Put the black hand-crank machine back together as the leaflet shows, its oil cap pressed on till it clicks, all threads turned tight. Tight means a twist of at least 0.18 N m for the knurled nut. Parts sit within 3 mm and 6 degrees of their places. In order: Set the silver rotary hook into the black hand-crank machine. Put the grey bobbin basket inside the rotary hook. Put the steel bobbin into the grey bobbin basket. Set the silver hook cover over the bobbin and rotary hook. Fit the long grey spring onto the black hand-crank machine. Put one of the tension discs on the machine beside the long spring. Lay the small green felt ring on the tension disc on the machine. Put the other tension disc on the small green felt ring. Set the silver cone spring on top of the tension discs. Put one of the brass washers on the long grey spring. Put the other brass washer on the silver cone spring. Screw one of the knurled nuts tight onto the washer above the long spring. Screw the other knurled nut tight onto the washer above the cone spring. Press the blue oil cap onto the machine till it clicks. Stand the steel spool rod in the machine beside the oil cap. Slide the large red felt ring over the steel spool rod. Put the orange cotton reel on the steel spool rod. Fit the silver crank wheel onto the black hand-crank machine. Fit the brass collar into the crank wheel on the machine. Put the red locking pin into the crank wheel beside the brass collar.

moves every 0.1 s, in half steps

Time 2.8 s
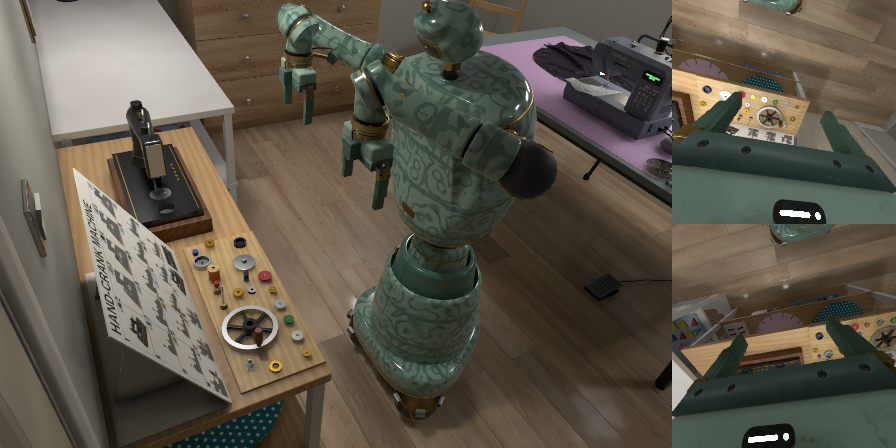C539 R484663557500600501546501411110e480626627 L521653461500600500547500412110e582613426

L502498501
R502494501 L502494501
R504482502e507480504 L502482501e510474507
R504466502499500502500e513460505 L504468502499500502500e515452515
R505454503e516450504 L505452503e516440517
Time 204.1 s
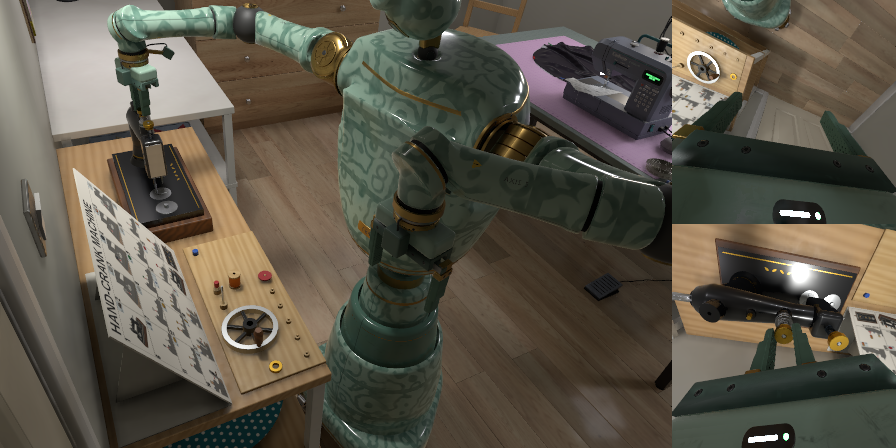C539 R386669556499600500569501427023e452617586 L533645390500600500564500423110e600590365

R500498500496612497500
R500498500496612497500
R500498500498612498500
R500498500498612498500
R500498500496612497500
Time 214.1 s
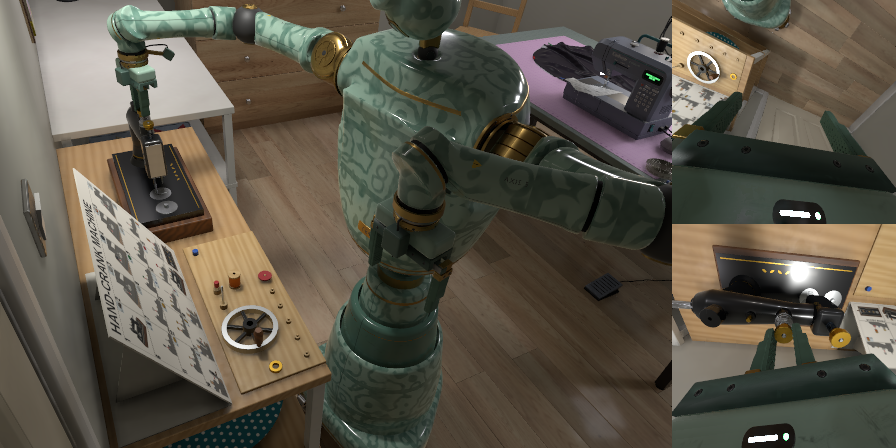C539 R386669556500600500565500424023e452617586 L533645389500600500564500423110e600590365

R502498500498586498500
R502498500498576500500
R500498500498562500500
R500498500498550498500
R500498500498544498500
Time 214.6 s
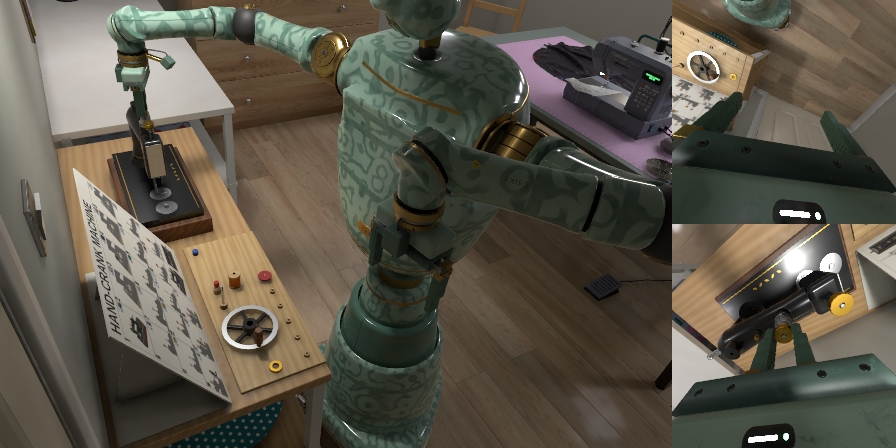C539 R386669556500600501511501401023e452617586 L533645389500600500564500423110e600590365

R500498500498542500500
R500500500498538500500
R502500500498530500500
R500500500500494500500
hold
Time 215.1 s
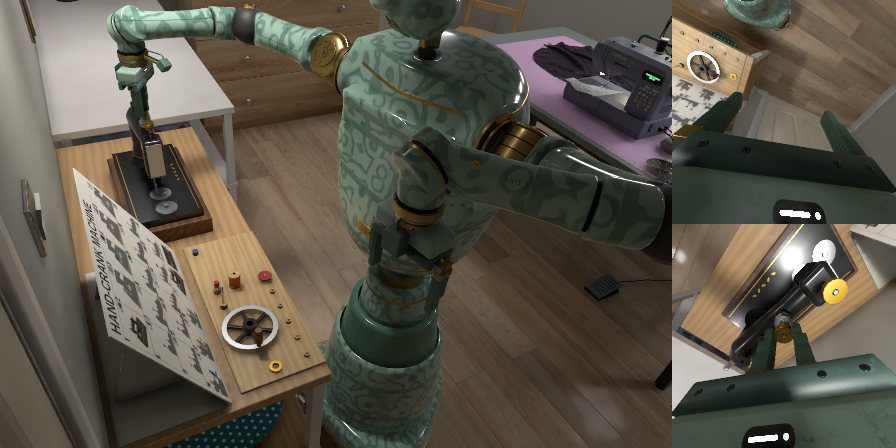C539 R386669556500600501494501400023e452617586 L533645389500600500564500423110e600590365

hold
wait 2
R502500500500498500510
R502500500500498500508
hold
R500498500
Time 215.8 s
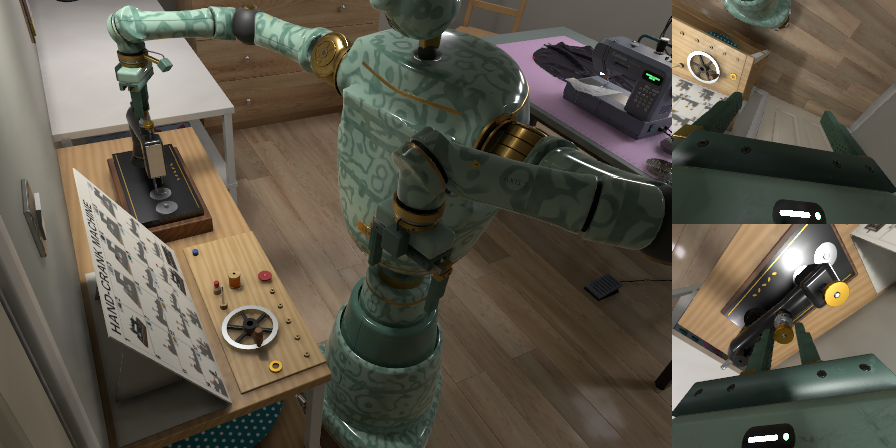C539 R386669556500600501495501400031e452617586 L533645389500600500564500423110e600590365

R500496500500498500506
R500486500
R503474496500498500500
R515462480500494500500
R528462457500490500500
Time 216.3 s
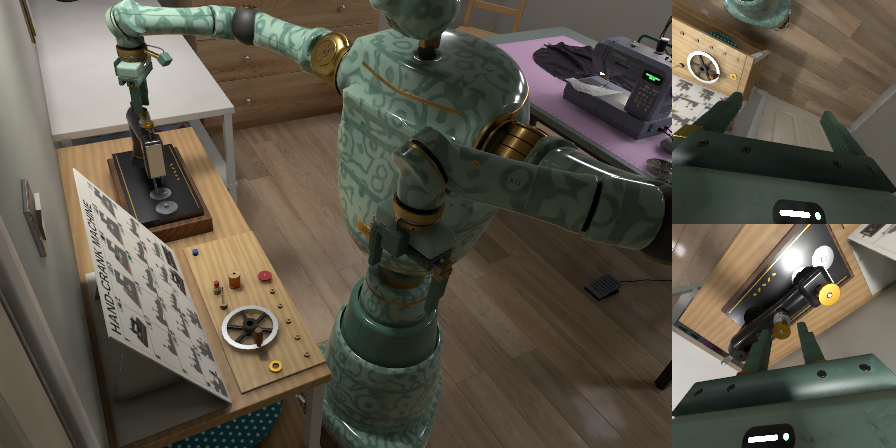C539 R387664554500600501498501400037e452617585 L533645390500600500564500423110e600590365

R541474433500488500500
R550490416500486500497
R555498408500484500500
R555502408498484500497
R554514410498486498500
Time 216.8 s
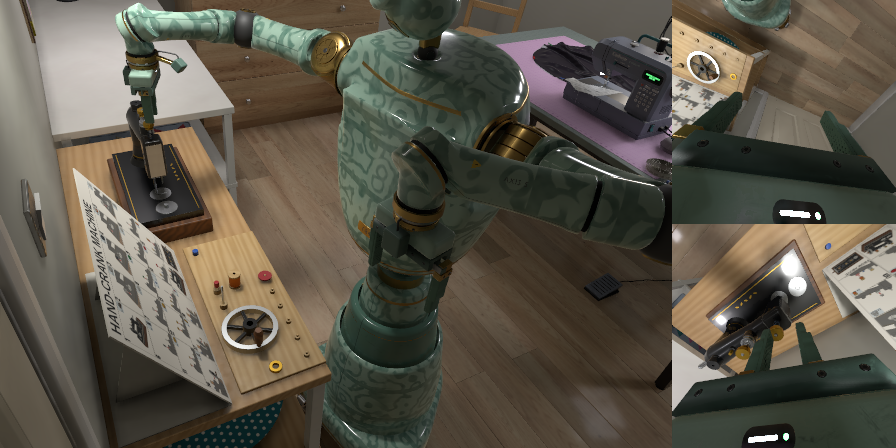C539 R399661533499600501511501401033e450620583 L533645389500600500564500423110e600590365

R554528414498486498500
R549546422498486500500
R545562431500486500500
R540576443500486498500
R534586454498486498497
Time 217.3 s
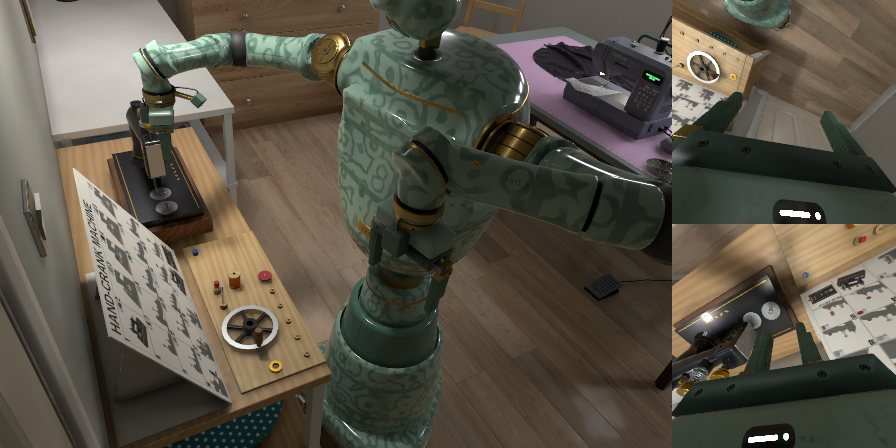C539 R412675513500600501524501403033e446631576 L533645389500600500564500423110e600590365

R529592462498486500500e504558482
R527596467500486500500e509564481
R526596469500486500500e513564480
R526596469500486502500e515562478
R526598469498486502500e519564476
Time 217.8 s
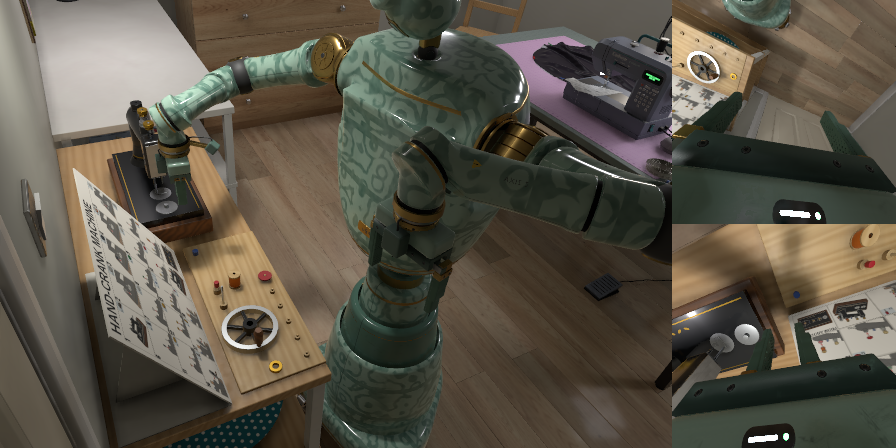C539 R419698505500600501535500406030e448647570 L533645389500600500564500423110e600590365

R524596471498486500497e522564475
R522596475500490500500
R519594478500494502500
R512576485
R505558495
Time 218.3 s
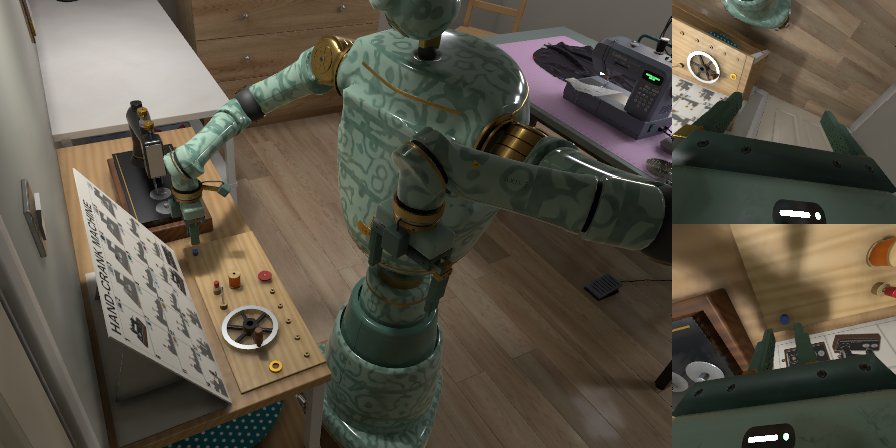C539 R425725498500600500544500410027e454662564 L533645389500600500564500423110e600590365

R500536500
R500520500500500500500
R500508500
R500504500
R500502502
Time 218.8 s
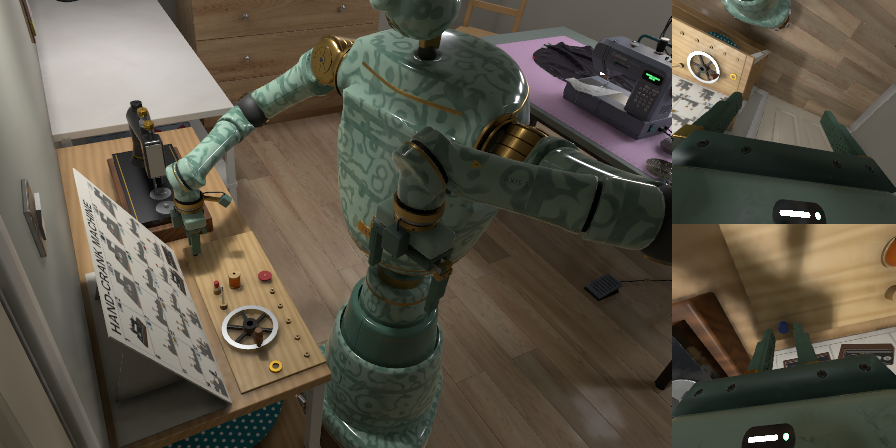C539 R425731498500600500544500410027e455665562 L533645389500600500564500423110e600590365

hold
hold
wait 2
R500506500
R500514500
R502516500
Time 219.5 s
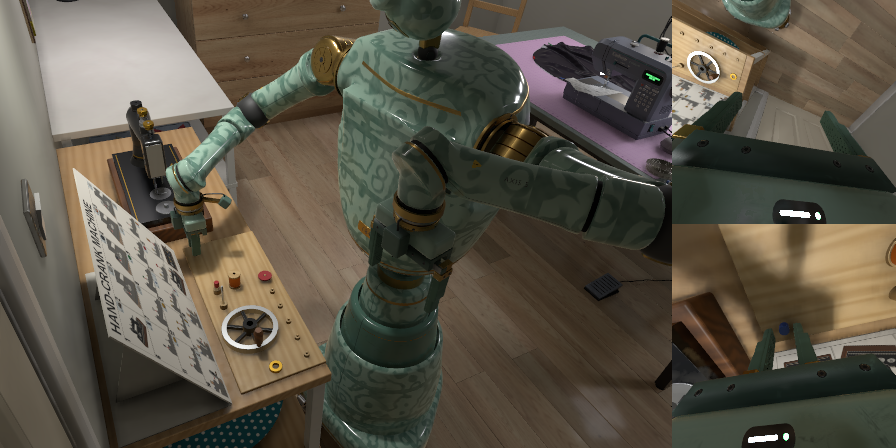C539 R425732498500600500544500410027e456665562 L533645389500600500564500423110e600590365

R502514500
R500510500
hold
R500500500
R500500500500500500481
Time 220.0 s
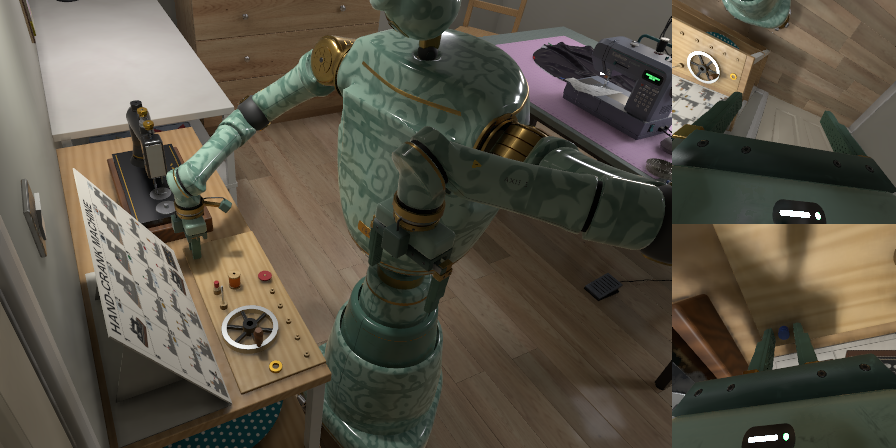C539 R425735498500600500544500410027e456666561 L533645389500600500564500423110e600590365

hold
hold
hold
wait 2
R502486500
R502468500
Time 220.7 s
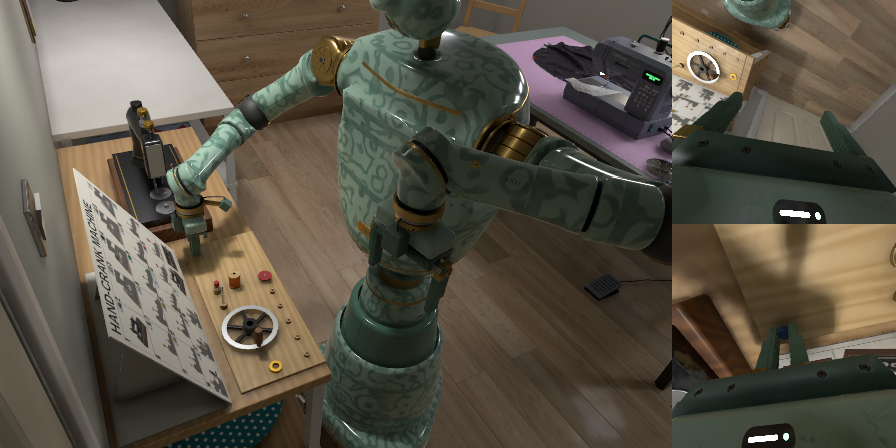C539 R425733498500600500544500410014e456666562 L533645389500600500564500423110e600590365

R500440502
R497416504
R490400511
R483394520e475446525
R478392529e478440527
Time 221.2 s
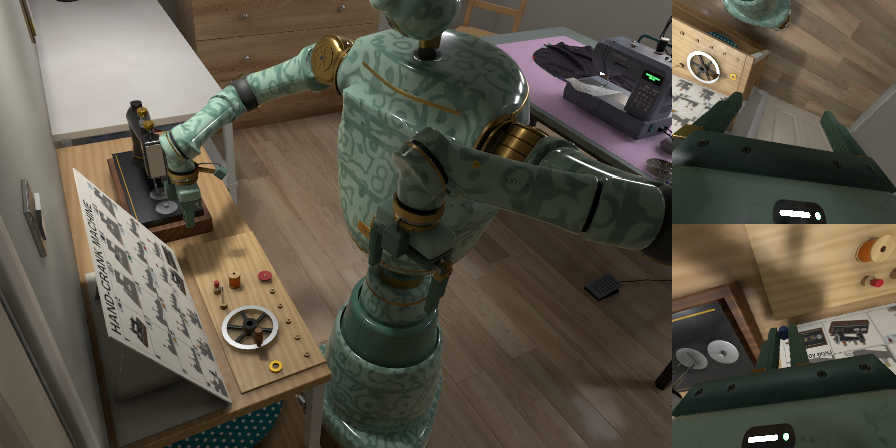C539 R422709500499600500544500410014e450655567 L533645389500600500564500423110e600590365

R473394533500498500500
R471394535
R473396535
R473396533
R471396536
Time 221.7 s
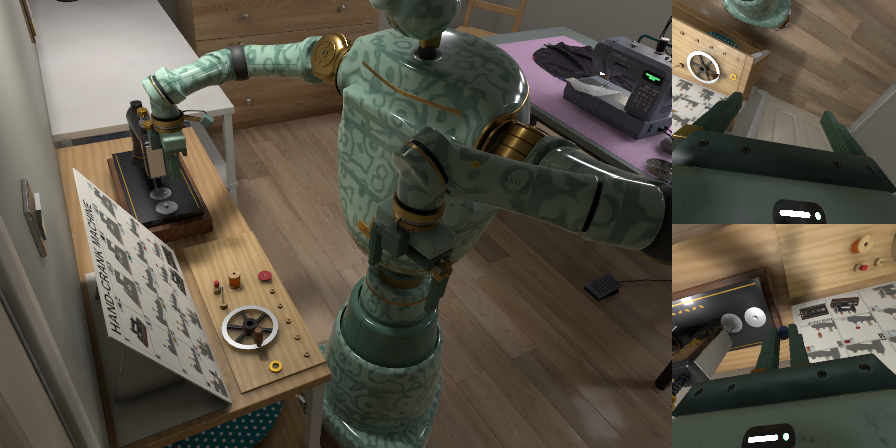C539 R415681509499600500545500411014e446637574 L533645389500600500564500423110e600590365

R468402544500498498500
R463410552
R457424565
R451440578
R450460588
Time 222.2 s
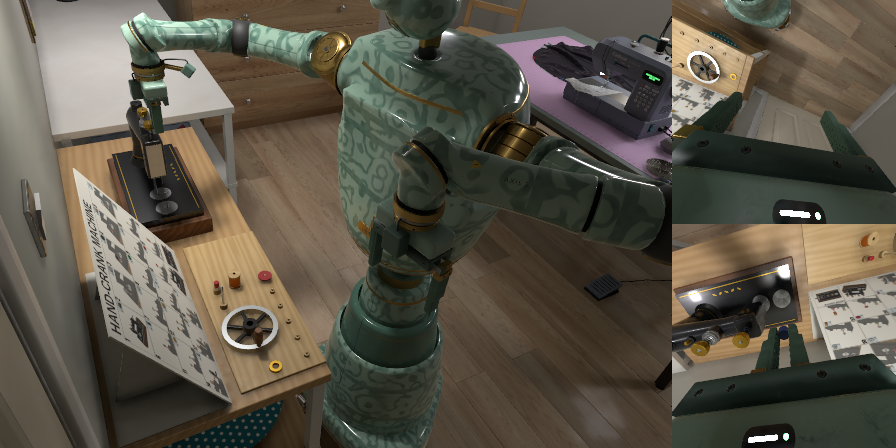C539 R403661526500600499545499411014e447624580 L533645389500600500564500423110e600590365

R447478594
R447494596502500502500
R445500598
R444502600
R446504600
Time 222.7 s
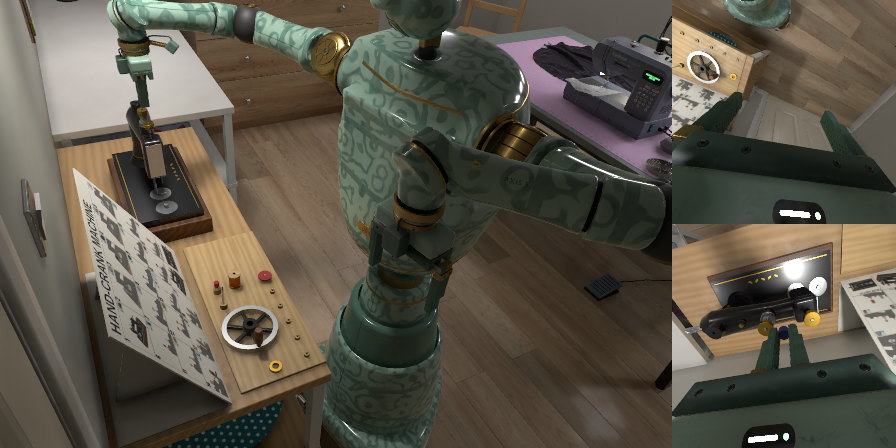C539 R389660552501600499545499411014e452617585 L533645389500600500564500423110e601590365

R447510596502498502500
R450520588
R466542560502500502500
R484560528
R497552508
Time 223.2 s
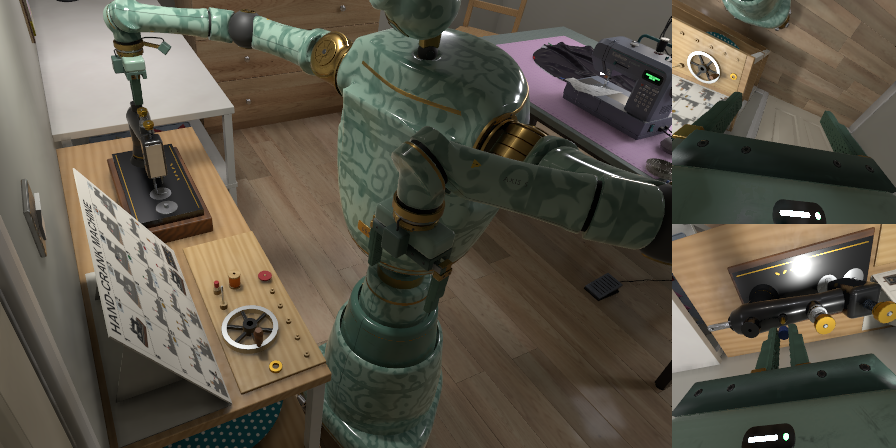C539 R380669568500600500546500411014e450620584 L533645390500600500564500423110e601590365

R500532500
R500514498
R500508500
hold
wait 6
R500502500
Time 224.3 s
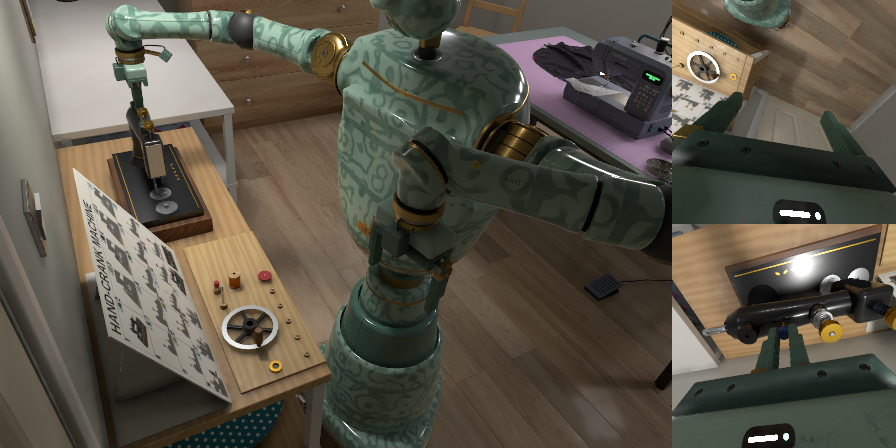C539 R380672568500600500546500411014e451620584 L533645389500600500564500423110e600590365

R500506500
R502510500
R502512500
R500510500
R500510500
